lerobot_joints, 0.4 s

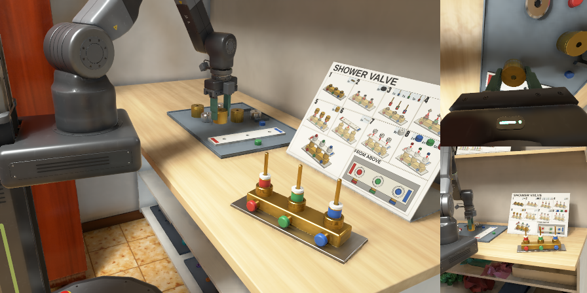R joints -31 51 98 0 31 94, 478 180 873, 0 0 -100, 89 45 0, 48. Torso joints 539. Base. Camera 54 -951 1258, 33 86 -38, 94 -34 2
{"j1.pos": -31.4, "j2.pos": 50.8, "j3.pos": 97.6, "j4.pos": 0.2, "j5.pos": 31.3, "j6.pos": 94.3, "grip.pos": 43, "t1.pos": 539.3, "forward.pos": 0.0, "left.pos": 0.0, "turn_left.pos": 0.0}

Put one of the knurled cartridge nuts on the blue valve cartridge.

{"j1.pos": -20.1, "j2.pos": 45.6, "j3.pos": 102.5, "j4.pos": 0.0, "j5.pos": 31.8, "j6.pos": 83.3, "grip.pos": 35, "t1.pos": 539.4, "forward.pos": 0.0, "left.pos": 0.0, "turn_left.pos": 0.0}
